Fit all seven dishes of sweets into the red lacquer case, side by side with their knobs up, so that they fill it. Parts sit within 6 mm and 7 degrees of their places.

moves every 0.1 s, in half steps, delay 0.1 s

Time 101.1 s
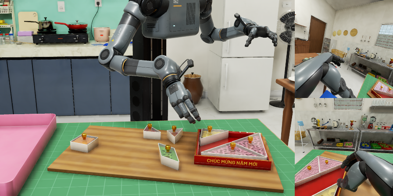C516 R537597522555583487478499403032t517523623i526571625m506571624r487540566e458563622 L629548644474555421415527546096t517513622i529394623m506393625r482393621e593552774

R429508437500536500500e518508491
R431512439500534500500e523510489
R438518447498528498500e523508489
R450524458498522500500e520504491
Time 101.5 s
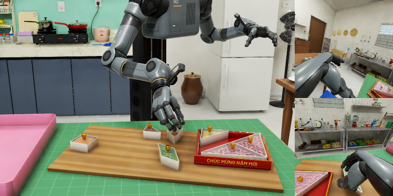C516 R521599508551582474454500411032t517523623i526571625m506571624r487540566e462565620 L629548644474555421415527546096t517513622i529394623m506393625r482393621e593552774

R469528473500514500500
R485524485
R494514496
hold
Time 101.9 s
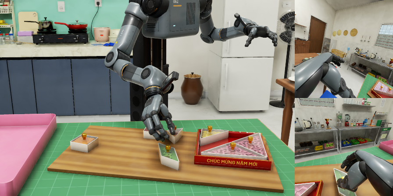C516 R514605501548582468444501417032t517523623i526571625m506571624r487540566e466565618 L629548644474555421415527546096t517513622i529394623m506393625r482393621e593551774

hold
hold
R500512500t500505501i499494500m500496501
R500524498t500505501
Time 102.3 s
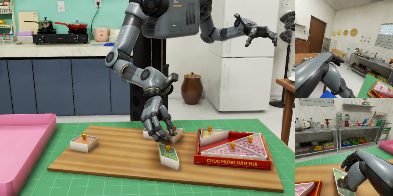C516 R513605501548582468444500417032t517523623i526571625m506571624r487540566e466565618 L629548644474555421415527546096t517513622i529394623m506393625r482393621e593551774

R500532498t500505500i499494500m500495500
R500534500t500506500i499494500m500494500
R500530500t500506500i499494500m500494500
R500520500t500505500i499494500m500495500
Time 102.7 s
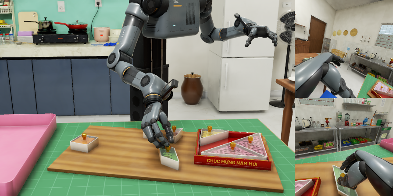C516 R513612501548582468445500417020t517528624i525564625m506566625r487540566e468567619 L629548644474555421415527546096t517513622i529394623m506393625r482393621e593551774

R500510500t500506500i499494500m500494500
Rt500502500i500499500m500494500
Rt500501499
Rt501514495i499491497m500495497r500500499
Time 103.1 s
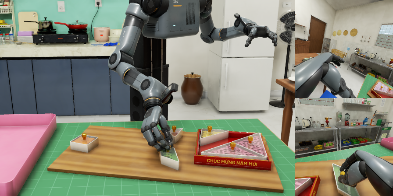C516 R513614500548582468444500417011t517532625i525560626m506560626r487540566e469567619 L629548644474555421415527546096t517513622i529394623m506393625r482393621e593551774

Rt503527489i499484494m500490494r500500497
Rt504537483i498480492m500485491
Rt504535484r500500497
Rr500500497
